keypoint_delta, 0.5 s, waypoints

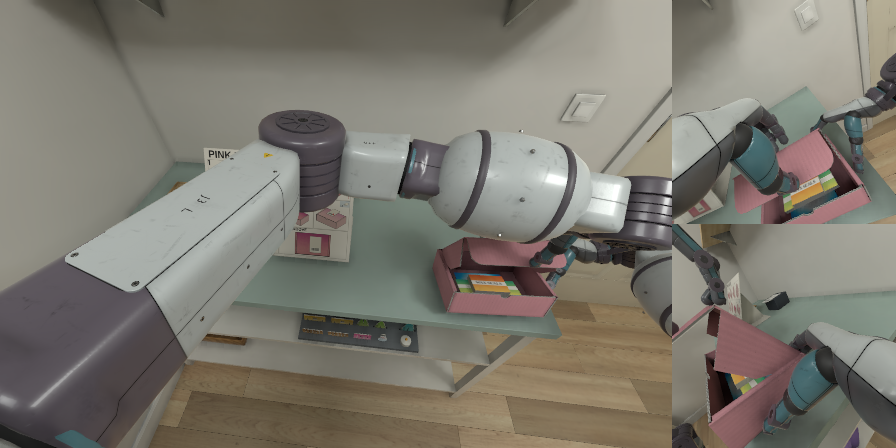R 497 635 420, -70 58 -42, -51 0 86, 114, tips 21 -8 154, 27 130 153, 5 123 155. L 418 471 387, 1 100 6, -6 6 -100, 51, tips 22 -15 154, 30 -92 155, 6 -81 147. Base. Head 6 47. Camera 1484, 0 73 69, 100 0 0

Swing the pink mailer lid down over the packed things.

R500501502495500510507499485t500500500i503486503m500500500 L497563443503501570501480533t500489499i500504499m500490507 B500500500
